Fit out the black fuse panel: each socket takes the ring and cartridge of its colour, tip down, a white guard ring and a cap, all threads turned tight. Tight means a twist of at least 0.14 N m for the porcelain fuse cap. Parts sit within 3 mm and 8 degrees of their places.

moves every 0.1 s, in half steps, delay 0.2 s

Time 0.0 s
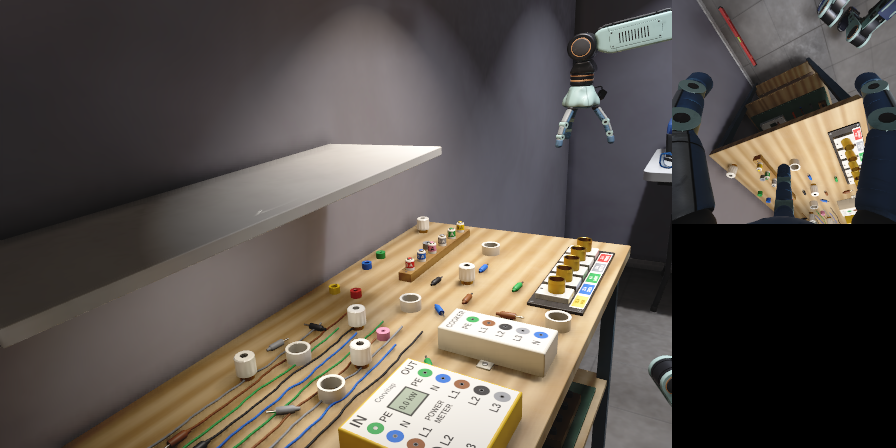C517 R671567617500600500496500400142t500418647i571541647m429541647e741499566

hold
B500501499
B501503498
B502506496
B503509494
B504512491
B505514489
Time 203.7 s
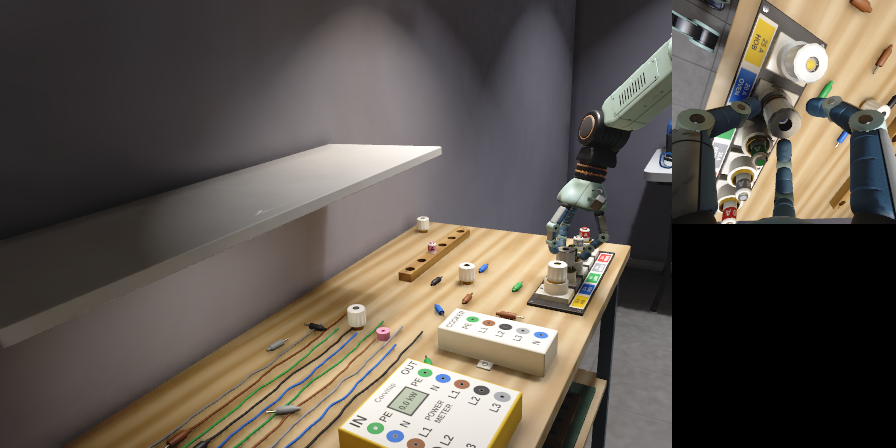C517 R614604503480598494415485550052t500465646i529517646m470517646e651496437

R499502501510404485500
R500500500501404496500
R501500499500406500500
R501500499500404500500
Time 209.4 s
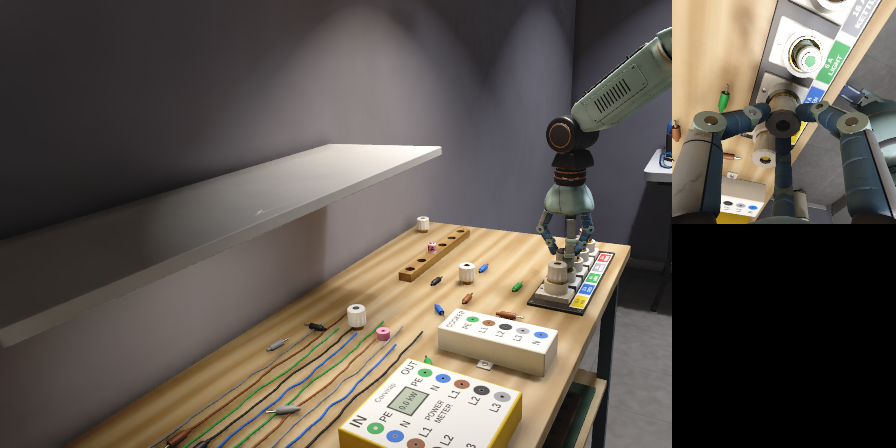C517 R614606504500600500570500428030t500476646i519511646m479511646e650497439

R499500499500484500500t500496500i504502500m497502500
R500500500500446500500
R500500500501408499500
R500500500501390499500t500499500i502501500m499501500
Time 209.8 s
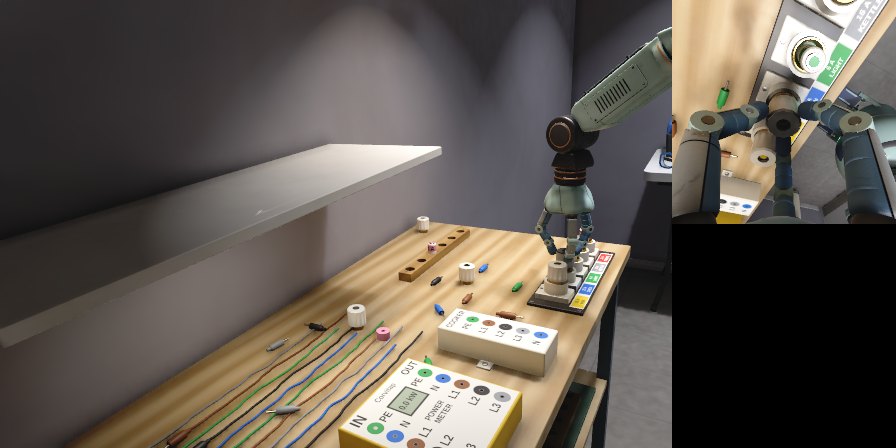C517 R614605504500600500578500437037t500473646i522513646m476513647e650497439

R499500499500384500500t500499500i502501500m499501500
R500500500500386500500
R500500500500386500500
R500500500500384500500
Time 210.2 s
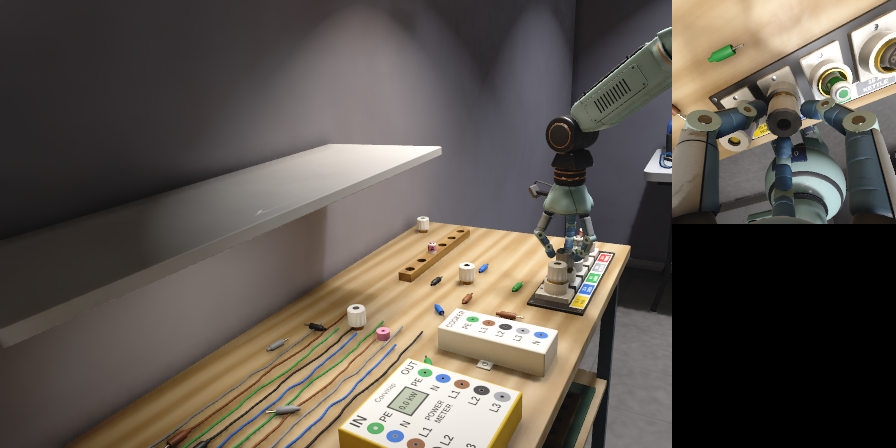C517 R614605504500600500599500515041t500471646i525514646m475514647e650497438

R500500500500384500500
R500500500500384500500
R500500500500384500500
R500500500500386500500
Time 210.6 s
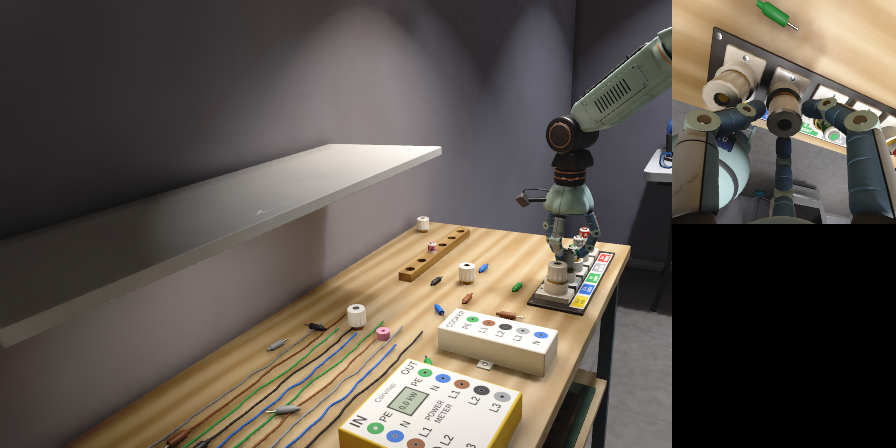C517 R614605504500600500552500585042t500471646i525514646m474514647e650497438

R500500500500386500500
R500500500500386500500
R500500500500384500500
R500500500500384500500
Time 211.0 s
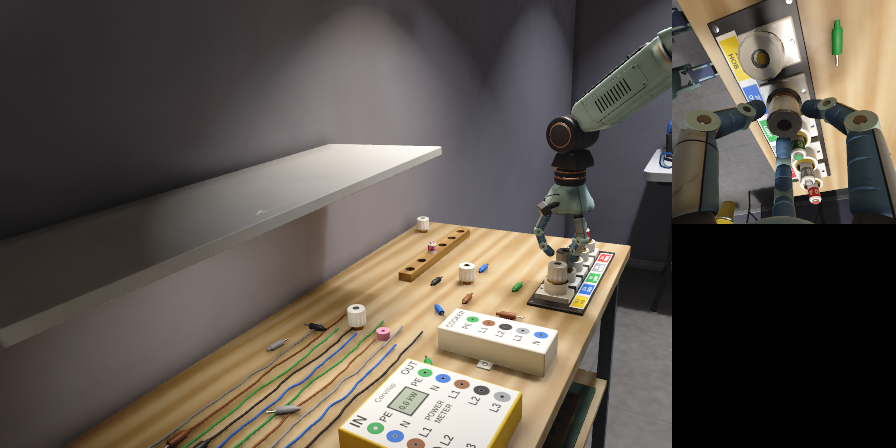C517 R614605504499600500468500595042t500471646i525514646m474514647e650497438

R500500500500384500500
R499500501501384499500
R499500501501386499500
R500500500500384500500
